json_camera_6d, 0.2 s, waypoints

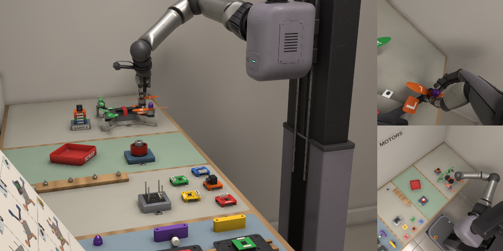R -170 -113 1809, 1 95 31, 3 -31 95, 18, tips 11 24 105, 20 55 105, 5 54 105, -9 37 47. Base. Camera 523, -1 -95 -31
{"arm": {"position": [-0.170, -0.113, 1.809], "rotation": [-1.000, -0.003, 0.029, 0.028, -0.310, 0.950], "gripper": 0.018, "thumb": [0.011, 0.024, 0.105], "index": [0.020, 0.055, 0.105], "middle": [0.005, 0.054, 0.105], "ring": [-0.009, 0.037, 0.047]}, "base": [0.000, 0.000, 0.000]}

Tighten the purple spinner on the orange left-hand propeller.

{"arm": {"position": [-0.169, -0.113, 1.809], "rotation": [-0.937, 0.113, -0.330, -0.348, -0.288, 0.892], "gripper": 0.019, "thumb": [0.012, 0.023, 0.105], "index": [0.020, 0.055, 0.105], "middle": [0.005, 0.054, 0.105], "ring": [-0.009, 0.036, 0.051]}, "base": [0.000, 0.000, 0.001]}
